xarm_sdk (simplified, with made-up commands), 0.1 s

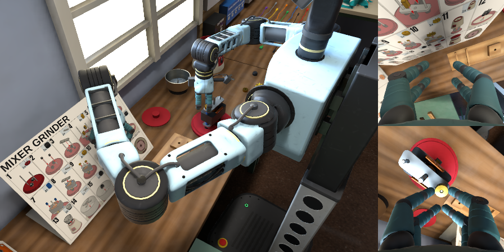R 355 2 135, 0 0 -100, -61 79 0, 23, tips 18 -19 130, 19 21 131, -19 9 127, -19 -8 127. L 427 358 200, -1 0 -100, -23 -97 0, 43, tips 19 30 131, 19 -30 131, -19 -29 131, -19 30 131. Base. Camera -69 674 815, 42 -57 -70, -81 -58 0
right.set_servo_cartesian([354.9, 2.4, 135.0, 179.7, -0.1, -142.4])
right.set_gripper_position(177)
right.move_thumb(18.3, -18.8, 130.2)
right.move_index(18.6, 20.7, 131.0)
right.move_middle(-18.6, 8.8, 127.5)
right.move_ring(-18.6, -8.2, 127.4)
left.set_servo_cartesian([426.7, 358.1, 200.1, 179.8, 0.5, -13.4])
left.set_gripper_position(328)
left.move_thumb(18.7, 29.7, 131.2)
left.move_index(18.6, -29.6, 131.1)
left.move_middle(-18.6, -29.4, 130.7)
left.move_ring(-18.6, 29.6, 130.9)
base.move(0.0, 0.0, 0.0)

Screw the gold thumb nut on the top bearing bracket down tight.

right.set_servo_cartesian([344.2, 9.7, 134.5, 179.9, 0.3, -104.9])
right.set_gripper_position(208)
right.move_thumb(18.4, -21.0, 130.2)
right.move_index(18.6, 22.7, 130.8)
right.move_middle(-18.6, 11.3, 127.6)
right.move_ring(-18.6, -11.0, 127.5)
left.set_servo_cartesian([426.5, 358.2, 200.2, 179.8, 0.5, -13.4])
left.set_gripper_position(329)
left.move_thumb(18.7, 29.9, 131.2)
left.move_index(18.6, -29.9, 131.1)
left.move_middle(-18.6, -28.9, 130.7)
left.move_ring(-18.6, 29.8, 130.9)
base.move(-0.1, -0.1, 0.0)
